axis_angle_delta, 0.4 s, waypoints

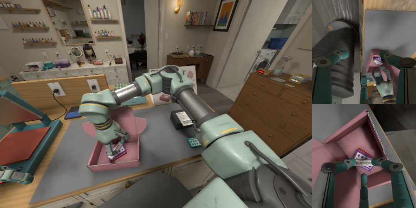R 425 -15 969, 2 -4 -100, -13 99 -4, 43, tips 0 -31 146, 25 14 146, -25 15 147. L 361 246 1080, 4 -32 -95, 96 27 -5, 84, tips 0 50 146, 42 -24 146, -44 -26 147. Base. Head -30 37. Camera 101 -41 1412, 69 -40 -60, -50 -87 0

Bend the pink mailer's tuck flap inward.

right position: -0.9 0.4 1.8; rotation: -0.56 -0.83 0.00 1.8; gripper: 4.5; thumb: 0.0 0.0 0.1; index: 0.1 0.0 0.0; middle: -0.1 0.1 0.0
left position: 0.8 -1.2 -0.7; rotation: -0.59 -0.23 -0.77 7.5; gripper: 7.1; thumb: 0.0 -0.7 0.0; index: -0.7 0.4 0.0; middle: 0.6 0.3 0.0
base: 0.0 0.0 0.0
